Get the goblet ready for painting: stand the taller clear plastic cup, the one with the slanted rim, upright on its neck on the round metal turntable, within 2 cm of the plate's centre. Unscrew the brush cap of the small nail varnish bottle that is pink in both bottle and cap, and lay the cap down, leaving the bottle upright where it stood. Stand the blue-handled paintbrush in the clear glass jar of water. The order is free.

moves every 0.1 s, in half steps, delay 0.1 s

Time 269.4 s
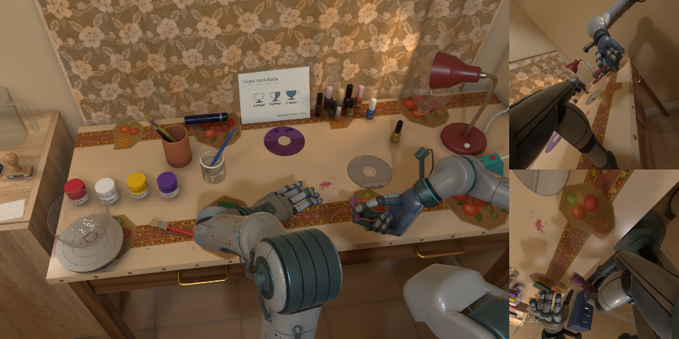C550 R555697386401509495510599488008t515535622i524559622m507558623r492529564l483531556e663662332 L519710387540588525425547454093t517537608i522369599m504367603r488367599l468376577e512622314

Lt498500498i504502503m500502503r496502502l496502502
Li504501502r496500500
Li503500501m500502503r497499500l496502503
Li501498499m500502503l497502503
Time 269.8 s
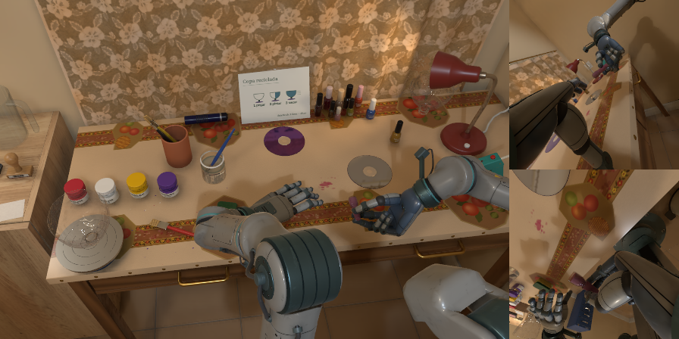C550 R555697386401509495510599488008t515535622i524559622m507558623r492529564l483531556e663662332 L519710387540588525425547454093t515537605i525370601m504369605r484368600l464378579e512622314

Lm500502503
Li500498499m500502503r499498499l499501501
Li500498498r499498498
Li500498498m500500501r500497498
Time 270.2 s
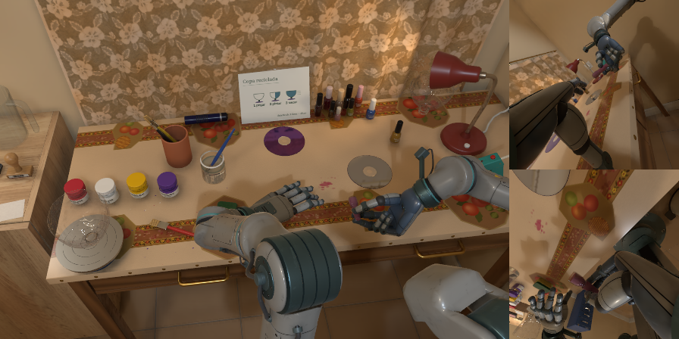C550 R555697386401509495510599488008t515535622i524559622m507558623r492529564l483531556e663662332 L519710387540588525425547454093t515537605i526368599m504371609r483365599l462379581e512622314

Li500498499m500499500r500498498
Lm500498500r500498498
Li500499500r500498498
Li501498498m500498500
Li501497497m500497499
Lm500502503r500499499
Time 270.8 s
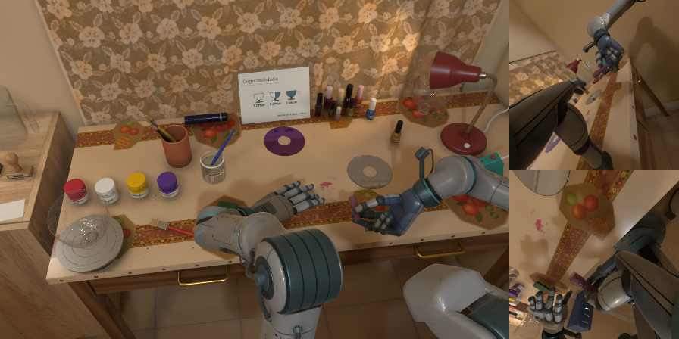C550 R555697386401509495510599488008t515535622i524559622m507558623r492529564l483531556e663662332 L519710387540588525425547454093t515537605i526365597m504369609r483362596l462379581e512622314

Lm500497499
Li500499499m500496498r500499499
Rt502520491 Li500499499m500494496
Li500499499m500496497
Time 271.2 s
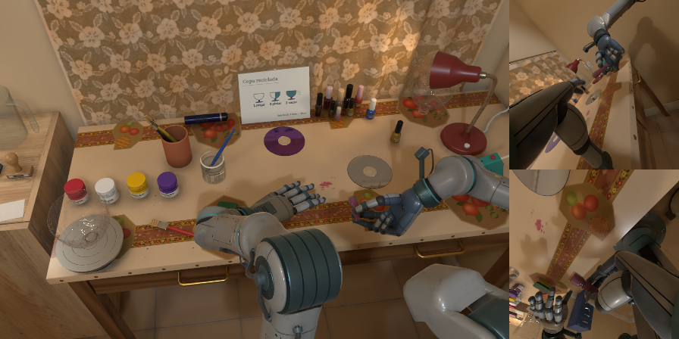C550 R555697386401509495510599488008t515535622i524559622m507558623r492529564l483531556e663662332 L519710387540588525425547454093t515537605i527362595m504366609r483361595l462379581e512622314

Li500499499m500497498r500499499
Li500499499m500498499
Li500499499m500498499
Li500499499m500498499r500499499
